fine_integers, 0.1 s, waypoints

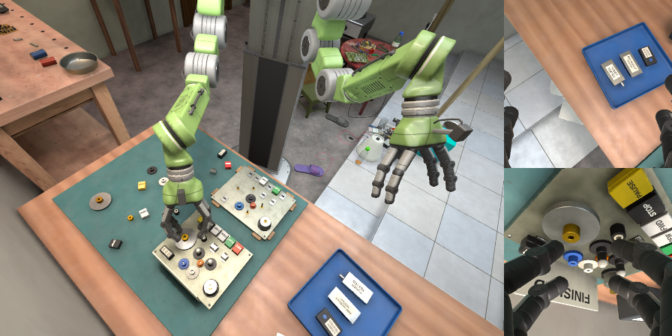R 703 27 921, 47 28 -84, -51 86 0, 39, tips 18 -28 147, 18 27 147, -18 27 146, -18 -27 146. L 508 469 1120, 53 36 -77, 56 -83 0, 126, tips 18 74 147, 18 -74 147, -18 -74 147, -18 74 147. Base. Camera 886 219 1518, -58 -16 -80, -35 93 8
70339,2722,92111,-6875,24889,2001,3902,1847,-2758,14675,1842,2744,14658,-1842,2683,14638,-1842,-2702,14623,50843,46916,112046,-26535,-8206,-9654,12610,1842,7399,14658,1842,-7407,14654,-1842,-7407,14654,-1842,7406,14654,0,0,0

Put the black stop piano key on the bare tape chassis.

72109,-190,92024,-6083,25045,1774,3858,1847,-2749,14667,1842,2761,14660,-1842,2609,14653,-1842,-2655,14616,50879,46942,112011,-26534,-8210,-9649,12610,1842,7399,14658,1842,-7408,14654,-1842,-7408,14654,-1842,7406,14654,22,7,3
